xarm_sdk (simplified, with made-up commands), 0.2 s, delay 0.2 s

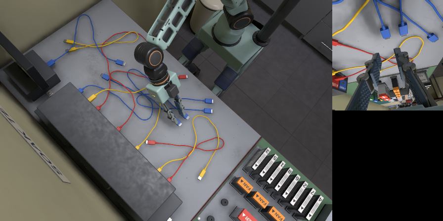R 545 133 906, -3 57 -82, -100 -6 -1, 30. Base. Camera 851 229 1786, -31 -15 -94, -69 71 12
arm.set_servo_cartesian([545.2, 132.7, 906.4, -179.5, 35.0, -86.3])
arm.set_gripper_position(184)
base.move(0.0, 0.0, 0.0)

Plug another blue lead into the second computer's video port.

arm.set_servo_cartesian([544.8, 131.9, 899.2, -179.5, 35.0, -86.3])
